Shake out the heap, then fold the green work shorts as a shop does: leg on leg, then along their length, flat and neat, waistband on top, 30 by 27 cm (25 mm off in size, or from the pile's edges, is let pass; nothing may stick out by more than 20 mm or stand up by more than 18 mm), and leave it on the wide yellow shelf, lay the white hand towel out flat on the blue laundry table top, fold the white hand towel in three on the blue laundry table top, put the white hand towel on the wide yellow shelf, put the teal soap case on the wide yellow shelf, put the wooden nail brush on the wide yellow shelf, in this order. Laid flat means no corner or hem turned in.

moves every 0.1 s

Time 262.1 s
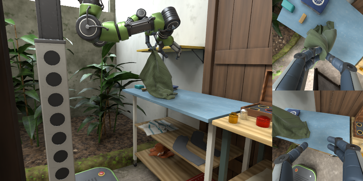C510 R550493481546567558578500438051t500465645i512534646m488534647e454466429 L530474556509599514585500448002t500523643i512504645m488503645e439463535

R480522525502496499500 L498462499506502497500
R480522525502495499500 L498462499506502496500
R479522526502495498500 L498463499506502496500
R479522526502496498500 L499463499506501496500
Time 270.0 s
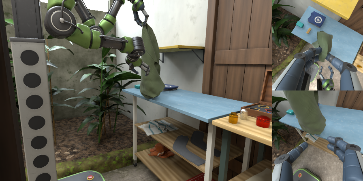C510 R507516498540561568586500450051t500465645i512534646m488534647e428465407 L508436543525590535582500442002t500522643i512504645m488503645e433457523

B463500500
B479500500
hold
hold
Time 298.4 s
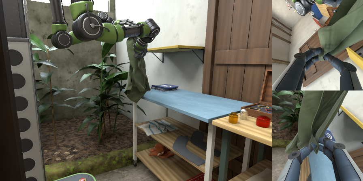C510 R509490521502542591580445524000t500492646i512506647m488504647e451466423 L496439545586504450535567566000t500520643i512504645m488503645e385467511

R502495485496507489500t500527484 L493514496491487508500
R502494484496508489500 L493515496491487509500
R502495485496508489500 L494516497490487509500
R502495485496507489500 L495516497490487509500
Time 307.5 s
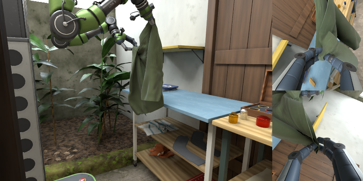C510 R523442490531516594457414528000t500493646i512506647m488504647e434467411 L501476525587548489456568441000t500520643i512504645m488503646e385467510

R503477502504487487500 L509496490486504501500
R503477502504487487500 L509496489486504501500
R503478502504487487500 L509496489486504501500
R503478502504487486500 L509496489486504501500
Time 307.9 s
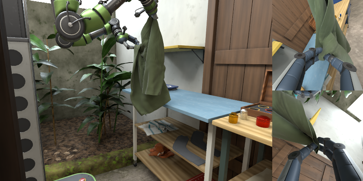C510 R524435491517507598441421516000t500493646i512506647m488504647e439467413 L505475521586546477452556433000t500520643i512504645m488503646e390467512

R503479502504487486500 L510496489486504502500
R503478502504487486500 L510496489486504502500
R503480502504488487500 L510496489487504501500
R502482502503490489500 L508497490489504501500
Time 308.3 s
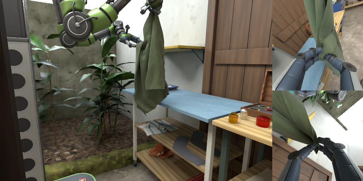C510 R526428492502501600427432502000t500493646i512506647m488504647e445467415 L509474517584543466448544427000t500520643i512504645m488503646e395466514

R502486501502492491500 L506497492491503500500
R500491501
L500499497
R498498500501499499500
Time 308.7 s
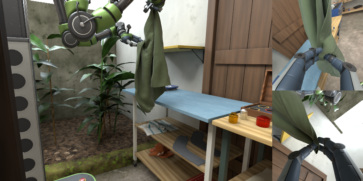C510 R526425493497500600423436498000t500493646i512506647m488504647e449467417 L510473516583541462446539425000t500520643i512504645m488503646e397466515

R498498499
hold
R499499499
hold
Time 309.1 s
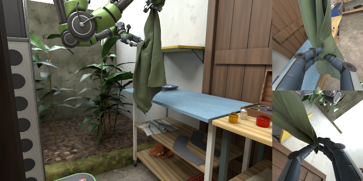C510 R526425493496500600423436497000t500493646i512506647m488504647e449467416 L510473516583541462446539425000t500520643i512504645m488503646e397466515

hold
Lt500483494i500512492m500514491
Lt500491498i500498498m500500497
Lt500503502i500482501m500480501
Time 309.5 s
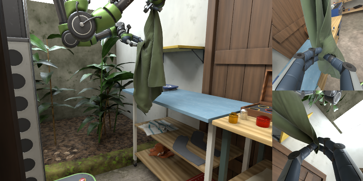C510 R526425493496500600423436497000t500493646i512506647m488504647e449467416 L510473516583541462446539425001t500519643i512502645m488500646e397466515

Lt500509503i500469502m500473501
Lt500511503i500470502m500474501
Lt500510502i500477501m500481500
Lt500507501i500491500m500491500
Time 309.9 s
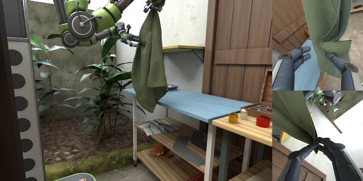C510 R526425493496500600423436497000t500493646i512506647m488504647e449467416 L510473516583541462446539425041t500530646i512471646m488473647e397466515

Lt500502500i500499500m500497500
Lt500499499
Lt500497499
hold
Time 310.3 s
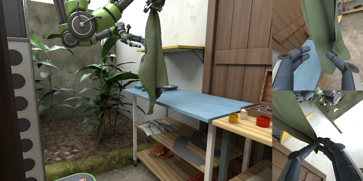C510 R526425493496500600423436497000t500493646i512506647m488504647e449467416 L510473516583541462446539425042t500531645i512472646m488471647e397466515

hold
hold
hold
hold
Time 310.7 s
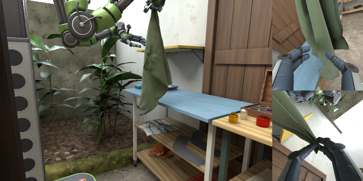C510 R526425493496500600423436497000t500493646i512506647m488504647e449467416 L510473516583541462446539425041t500530645i512472646m488472647e397466515

L494503503497499500500t500504500i500496500m500496500
L489507506494498499500t500512500i500487500m500488500
L482512510490496499500t500520500i500479500m500480500
L477515512487495498500t500521500i500478500m500479500
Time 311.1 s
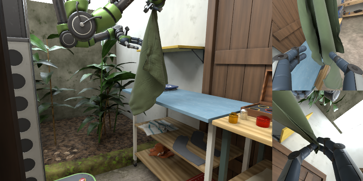C510 R526425493496500600423436497000t500493646i512506647m488504647e449467416 L507476517584538461448535422060t500539645i512462647m488462647e394466515

L474517514485494498500
L472518515484494498500
L472519516484494498500
L473519515484494498500i500499500
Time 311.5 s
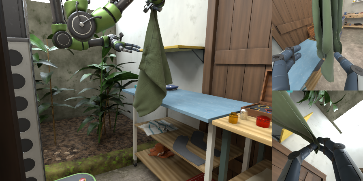C510 R526425493496500600423436497000t500493646i512506647m488504647e449467416 L497483524588528461455518412089t500554645i512447647m488448647e386467511

L474519515484494498500
L474518514485494498500
L477515512487495499500
L482511509490496499500
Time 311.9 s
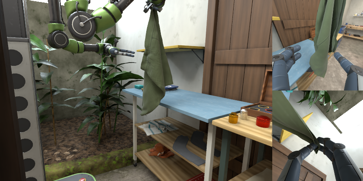C510 R526425493496500600423436497000t500493646i512506647m488504647e449467416 L489488528591519463462503408089t500554645i512447647m488448647e382467508

L490506505
L495503502
hold
hold
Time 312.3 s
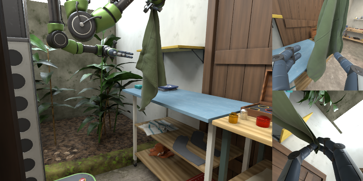C510 R526425493496500600423436497000t500493646i512506647m488504647e449467416 L487490530591518463463500407089t500554645i512447647m488448647e381467507

hold
hold
hold
hold
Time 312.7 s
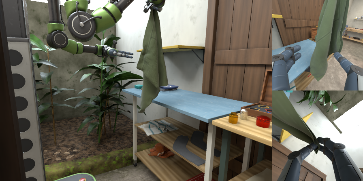C510 R526425493496500600423436497000t500493646i512506647m488504647e449467416 L487490530591518464463500407089t500554645i512447647m488448647e381467507

hold
hold
hold
hold
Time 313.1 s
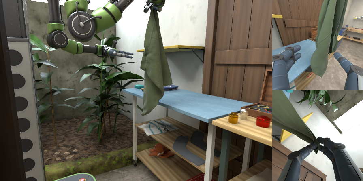C510 R526425493496500600423436497000t500493646i512506647m488504647e449467416 L487490530591518463463500407089t500554645i512447647m488448647e381467507

hold
hold
hold
hold
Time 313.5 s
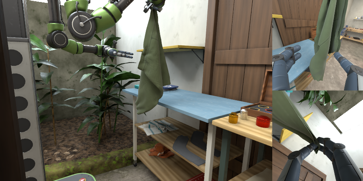C510 R526425493496500600423436497000t500493646i512506647m488504647e449467416 L487490530591518463463500407089t500554645i512447647m488448647e381467507

hold
hold
hold
hold
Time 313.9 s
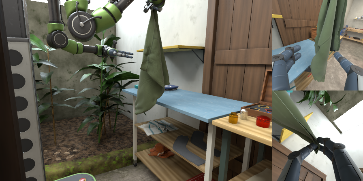C510 R526425493496500600423436497000t500493646i512506647m488504647e449467416 L487490530591518463463500407089t500554645i512447647m488448647e381467507

hold
hold
hold
hold
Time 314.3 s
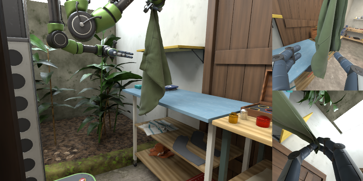C510 R526425493496500600423436497000t500493646i512506647m488504647e449467416 L487490530591518463463500407089t500554645i512447647m488448647e381467507

hold
hold
hold
hold
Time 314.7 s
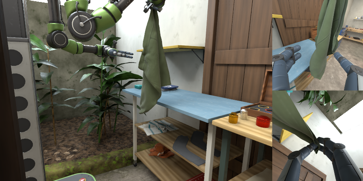C510 R526425493496500600423436497000t500493646i512506647m488504647e449467416 L487490530591518463463500407089t500554645i512447647m488448647e381467507

hold
hold
hold
hold
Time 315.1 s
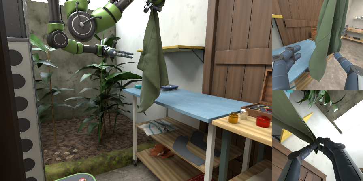C510 R526425493496500600423436497000t500493646i512506647m488504647e449467416 L487490530591518463463500407089t500554645i512447647m488448647e381467507

hold
hold
hold
hold
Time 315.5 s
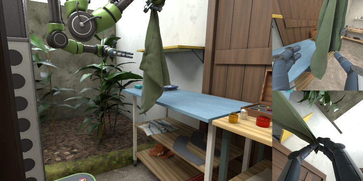C510 R526425493496500600423436497000t500493646i512506647m488504647e449467416 L487490530591518463463500407089t500554645i512447647m488448647e381467507

hold
hold
hold
hold
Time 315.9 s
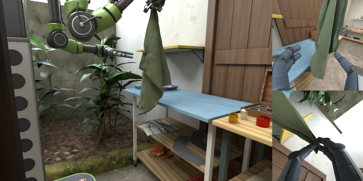C510 R526425493496500600423436497000t500493646i512506647m488504647e449467416 L487490530591518463463500407089t500554645i512447647m488448647e381467507

hold
hold
hold
hold
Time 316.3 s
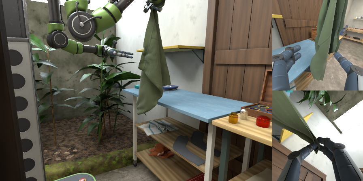C510 R526425493496500600423436497000t500493646i512506647m488504647e449467416 L487490530591518463463500407089t500554645i512447647m488448647e381467507

hold
hold
hold
hold
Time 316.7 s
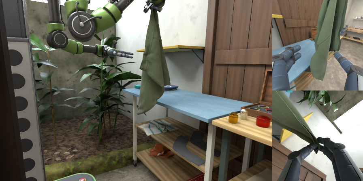C510 R526425493496500600423436497000t500493646i512506647m488504647e449467416 L487490530591518463463500407089t500554645i512447647m488448647e381467507

hold
hold
hold
hold
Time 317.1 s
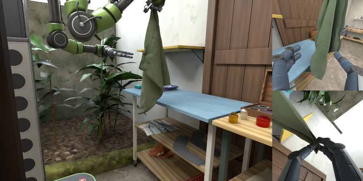C510 R526425493496500600423436497000t500493646i512506647m488504647e449467416 L487490530591518463463500407089t500554645i512447647m488448647e381467507

hold
hold
hold
hold
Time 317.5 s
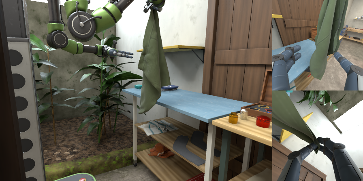C510 R526425493496500600423436497000t500493646i512506647m488504647e449467416 L487490530591518463463500407089t500554645i512447647m488448647e381467507

hold
hold
hold
hold
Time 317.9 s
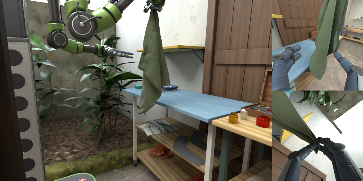C510 R526425493496500600423436497000t500493646i512506647m488504647e449467416 L487490530591518463463500407089t500554645i512447647m488448647e381467507

hold
hold
hold
hold
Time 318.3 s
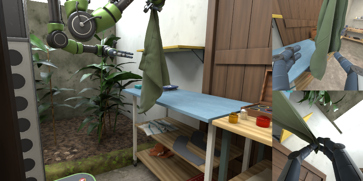C510 R526425493496500600423436497000t500493646i512506647m488504647e449467416 L487490530591518463463500407089t500554645i512447647m488448647e381467507

hold
hold
hold
hold
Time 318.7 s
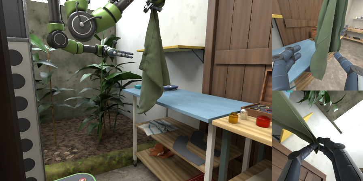C510 R526425493496500600423436497000t500493646i512506647m488504647e449467416 L487490530591518463463500407089t500554645i512447647m488448647e381467507

hold
hold
hold
hold
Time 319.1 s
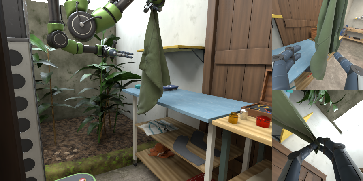C510 R526425493496500600423436497000t500493646i512506647m488504647e449467416 L487490530591518463463500407089t500554645i512447647m488448647e381467507

hold
hold
hold
hold
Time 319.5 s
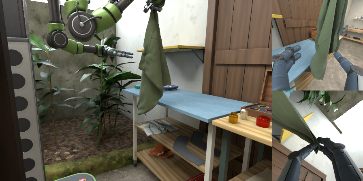C510 R526425493496500600423436497000t500493646i512506647m488504647e449467416 L487490530591518463463500407089t500554645i512447647m488448647e381467507

hold
hold
hold
hold
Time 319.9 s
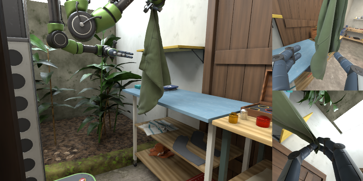C510 R526425493496500600423436497000t500493646i512506647m488504647e449467416 L487490530591518463463500407089t500554645i512447647m488448647e381467507

hold
hold
hold
hold
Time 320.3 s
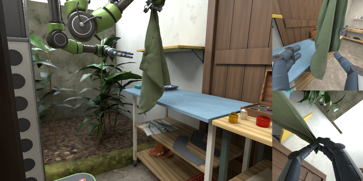C510 R526425493496500600423436497000t500493646i512506647m488504647e449467416 L487490530591518463463500407089t500554645i512447647m488448647e381467507

hold
hold
hold
hold
